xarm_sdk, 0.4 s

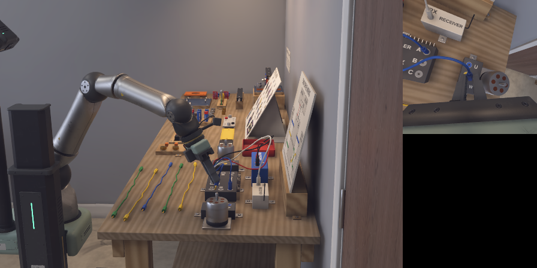R -235 -592 113, -8 -46 -88, -91 -34 25, 11. Base. Camera -1801 -705 670, 96 9 -26, 9 -100 -2
arm.set_servo_cartesian([-234.8, -591.8, 112.6, 164.0, -23.1, -63.2])
arm.set_gripper_position(87)
base.move(0.0, 0.0, 0.0)

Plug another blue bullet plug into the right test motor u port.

arm.set_servo_cartesian([-238.4, -618.8, 90.6, 174.8, -41.0, -83.1])
arm.set_gripper_position(2)
base.move(-0.3, 0.1, 0.0)
